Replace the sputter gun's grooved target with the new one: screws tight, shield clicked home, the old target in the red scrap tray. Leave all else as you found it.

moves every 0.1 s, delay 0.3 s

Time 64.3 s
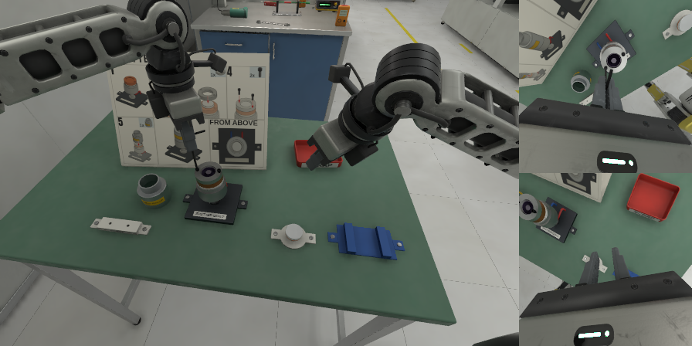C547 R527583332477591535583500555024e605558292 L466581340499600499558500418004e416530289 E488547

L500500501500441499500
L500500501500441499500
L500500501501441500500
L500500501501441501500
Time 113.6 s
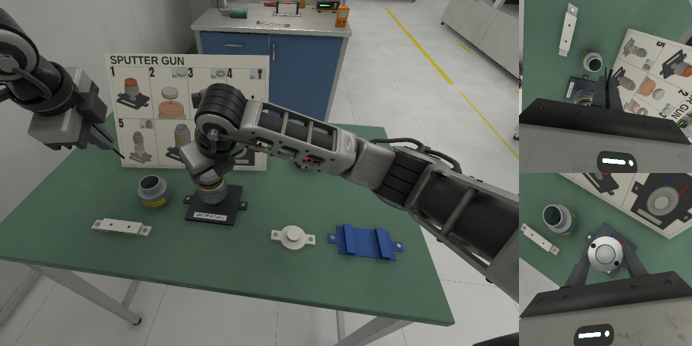C547 R472598339473591532576500565059e555568309 L429574336496593537493463593004e383534263 E488547

R500501500499500500519
hold
hold
hold
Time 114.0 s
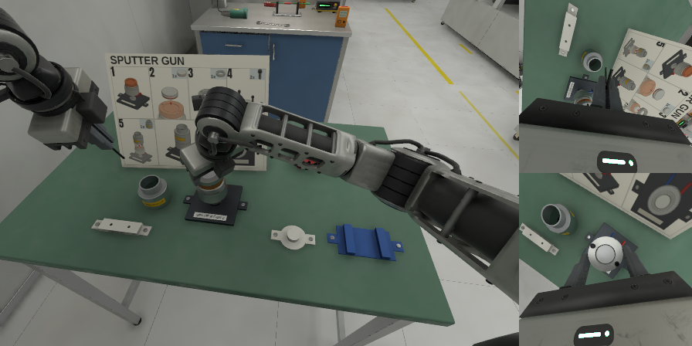C547 R472599340473591533576500565059e555569309 L429574336496593537493463593004e383534263 E488547

R500498500
R502486500
R507474499
R525474497501502500500
R544483494500503500500 L503500500
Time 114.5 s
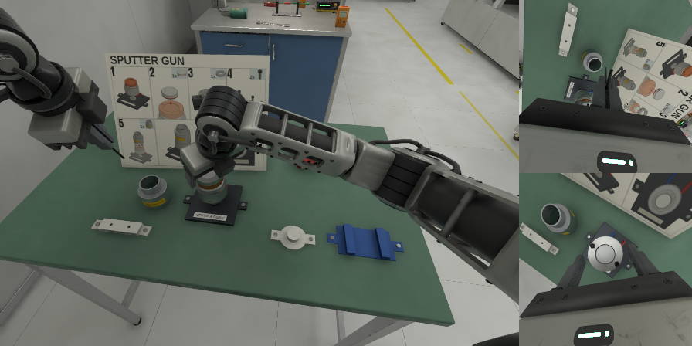C547 R472599339473591532576500565078e555569309 L429574336496593537493463593004e383534263 E488547

R555489493500503500500 L515499501497503500500
R558493493500503500500 L530498502493507501500e516494522
R558494493499504500500 L545497503490510501500e527491533
R558495492499504500500 L554497503488512501500
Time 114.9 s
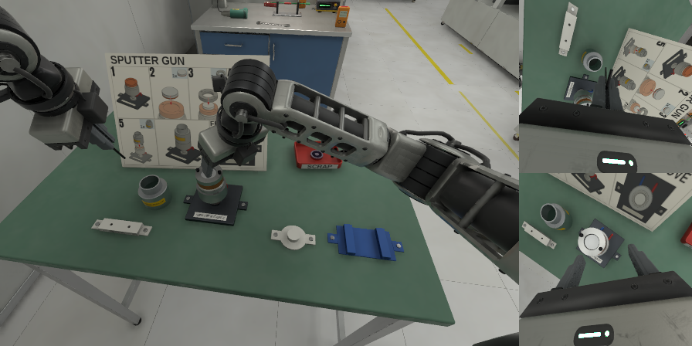C547 R485589338473590533578500563078e563566310 L430574336496593536493463593004e384534263 E488547

R558494492500504499500 L558496503487513501500
R556494492500503499500 L558496503487514501500
R546495494499503500500 L558496503488514500500
R534497496 L555498503488513500500
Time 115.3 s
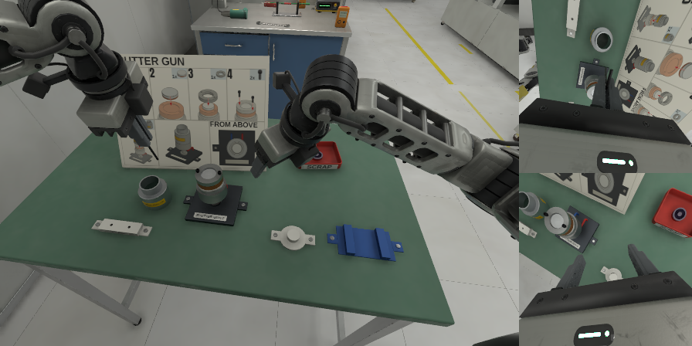C547 R509586334475590535581500559078e586564303 L450574337500598521508479597004e394532276 E488547

R518499498500501499500 L541504502491509500500
L525511501495506500500
L510509501498503500500
L503504501
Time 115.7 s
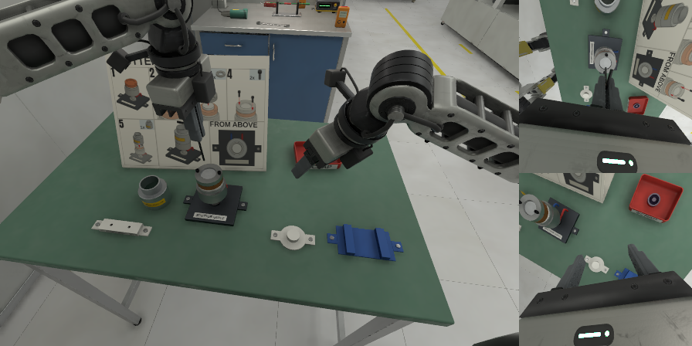C547 R527584332476590535583500556078e604559292 L474572338501600503528497596004e416529290 E488547

hold
hold
L499504500500492500500
L499508500500483500500
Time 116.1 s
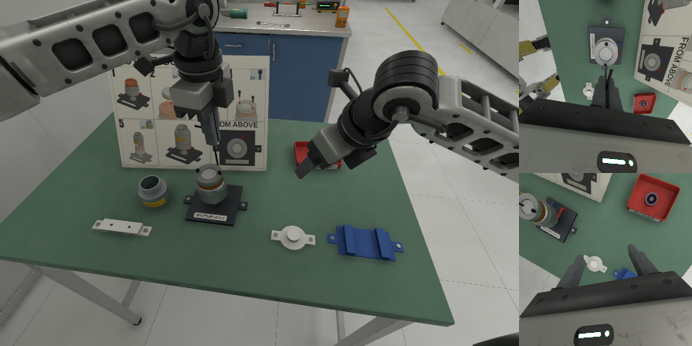C547 R528584332477591536583499555078e605558291 L478575339501600500531500595004e424530292 E488547

L500510500500480500500
L500509500500481500500
L500508500500488500500
L500507500
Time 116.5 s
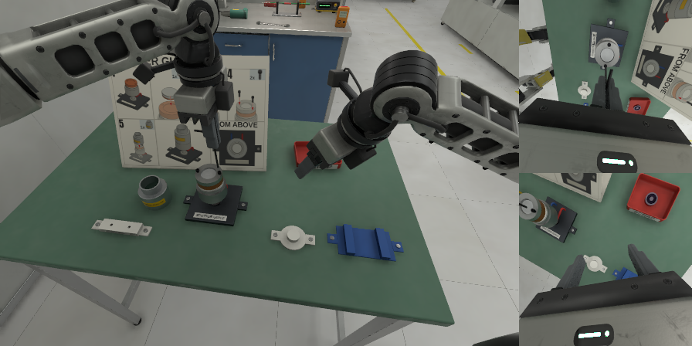C547 R528584332477591536583499555078e605558291 L478578339501600500516500599004e423531292 E488547

L500504500
hold
R500500500 L500503500
hold
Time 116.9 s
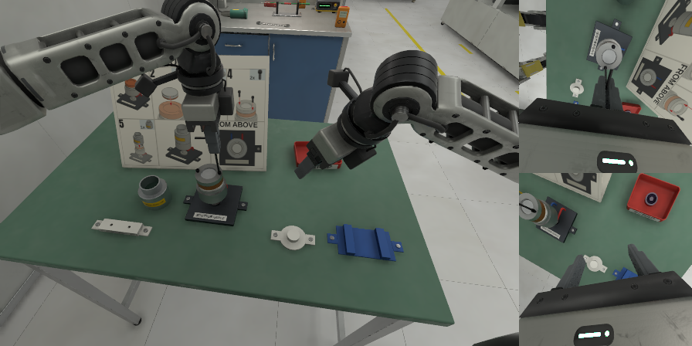C547 R527584332477591536583499555078e605558291 L478580339501600500501500600004e423533292 E488547

L500503500500499500500
L501502500500496500500
L501502499500494499500
L501502499499499499500
L500502500499505500500
L501501500500505500500
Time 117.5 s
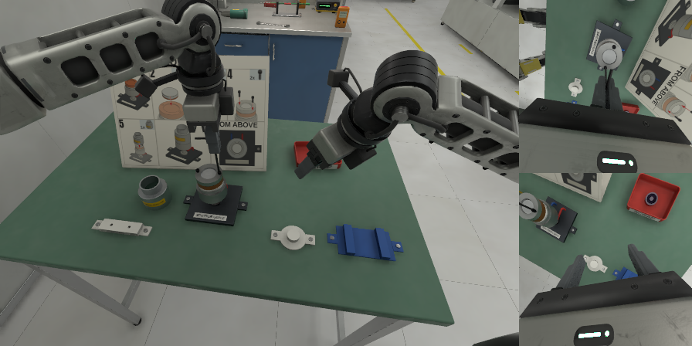C547 R527584332477591536583499555078e605558291 L478580339501600500497500600004e423533292 E488547

hold
hold
hold
L500500500500525500500
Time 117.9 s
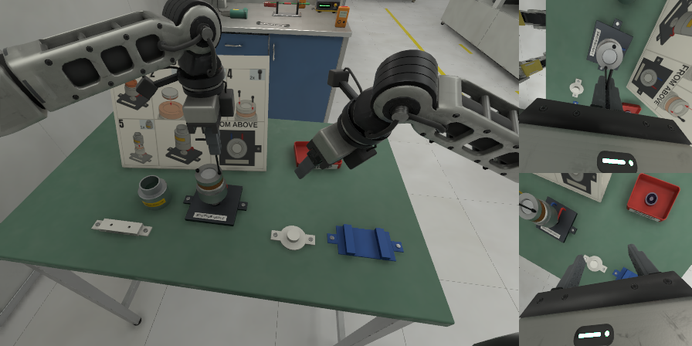C547 R527584332477591536583499555078e605558291 L478581339501600500501500600004e423534292 E488547

L499500500500550500500
L499500500500560500500
L499500500500560500500
L500500500500560500500
L500500500500561500500
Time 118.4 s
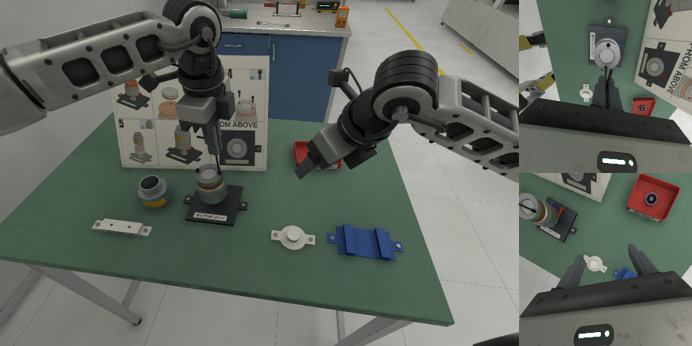C547 R527584332477591536583499555078e605558291 L478581338501600500536500593004e423533292 E488547

L500500500500561500500
L500500500500560500500
L500500500500560500500
L500500500500561500500
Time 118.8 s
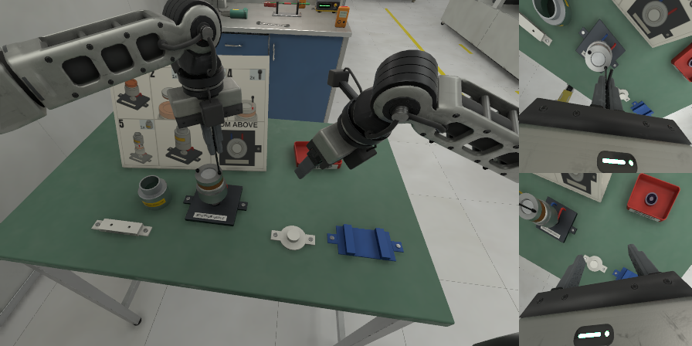C547 R527584332477591536583499555078e605558291 L478581338500600499595500530004e423533292 E488547

L500500500500561500500
L500500500500561500500
L500500500500560500500
L500500500500560500500
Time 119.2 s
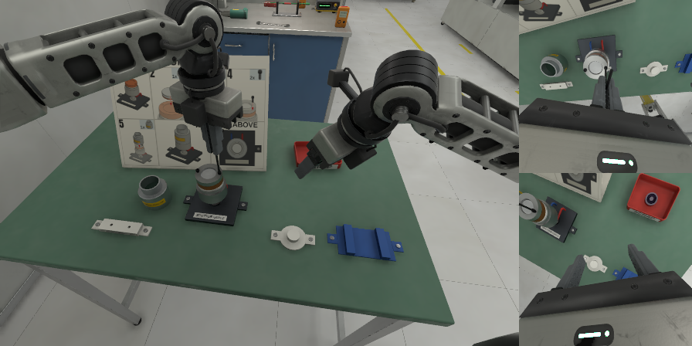C547 R527584332477591536583499555078e605558291 L478581338499600499583500444004e424532292 E488547

L500500501499561500500
L500500501499561500500
L500500500500560500500
L500500500500560500500
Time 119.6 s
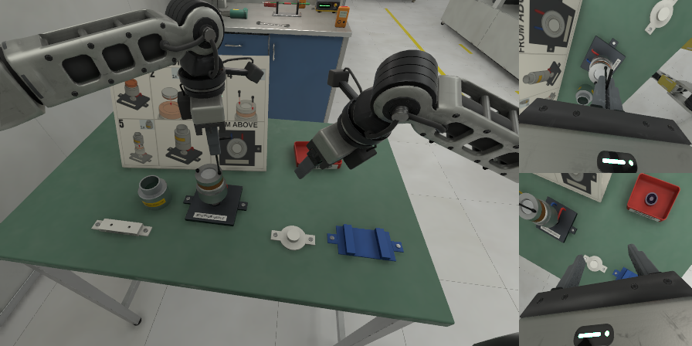C547 R527584332477591536583499555078e605558291 L478581339499600501509501400004e423532292 E488547

L500500500500561500500
L500500500500561500500
L500500500500560500500
L500500500500560501500
